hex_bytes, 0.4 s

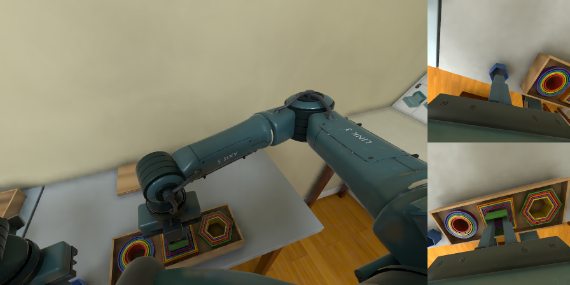R -84 438 178, 0 100 -1, 95 1 31, 18. L -287 445 81, 0 100 0, 90 0 44, 0. Base. Camera 503, 0 66 75, 100 0 0

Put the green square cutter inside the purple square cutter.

8127F182D7F881B800CA77FD80584D800800800FFF800800800
